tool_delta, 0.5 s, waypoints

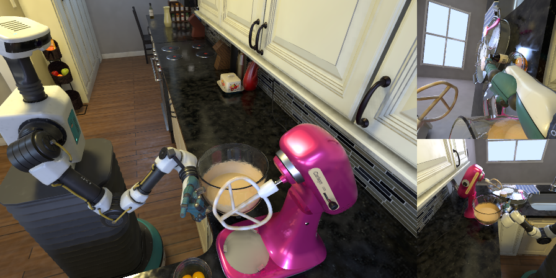R 1 551 383, 75 -23 -62, -50 42 -76, 0, tips 54 100 78, 18 33 59, 4 41 55, -12 48 64, -29 57 74. Camera 730, 0 62 79, 100 0 0

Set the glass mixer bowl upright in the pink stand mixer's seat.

R511560529478505519500t501500500i504508498m501504499r500500498l499497498
